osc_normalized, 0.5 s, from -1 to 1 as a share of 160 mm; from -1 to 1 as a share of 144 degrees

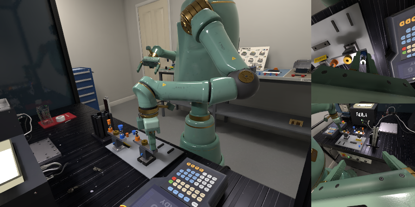R 321 -109 296, 23 82 -53, 97 -19 13, 110. L 218 438 105, 0 0 -100, -32 95 0, 18. Base. Camera 109 954 450, 15 -93 -33, -99 -13 -8

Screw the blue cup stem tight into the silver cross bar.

[0.000, 0.000, 0.000, 0.000, 0.000, 0.000, -1.00, 0.005, 0.001, -0.002, -0.004, 0.000, -0.444, 0.99, 0.000, 0.000, 0.000]
